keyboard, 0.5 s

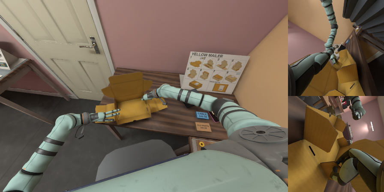R 15 611 405, -19 90 40, -97 -10 -22, 0, tips 14 32 89, 16 44 92, 6 38 53. L -204 560 236, 39 86 33, -85 48 -23, 24, tips 48 -86 63, 22 -117 86, 3 -128 87. Base. Head -14 52. Camera 1454, 1 81 58, 100 -1 0

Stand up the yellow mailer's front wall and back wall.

L> d10 f58 w42 k1 e2 l3 x1 thumb 0 -1 -1
